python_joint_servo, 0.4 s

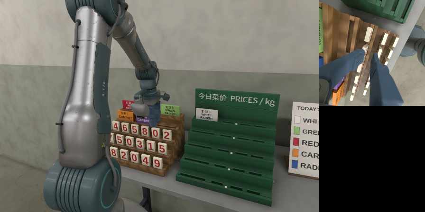R joints -10 18 113 -2 44 -77, 520 84 194, 9 -1 -100, -100 1 -9, 20. Torso joints 138. Base. Camera -222 -318 593, 84 42 -35, 42 -90 -6
arm.servo_j([-0.181, 0.313, 1.972, -0.035, 0.763, -1.350])
arm.gripper.move(0.020)
torso.move(0.138)
base.move(0.000, 0.000, 0.000)

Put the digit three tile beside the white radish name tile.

arm.servo_j([-0.323, 0.362, 2.044, -0.030, 0.674, -1.218])
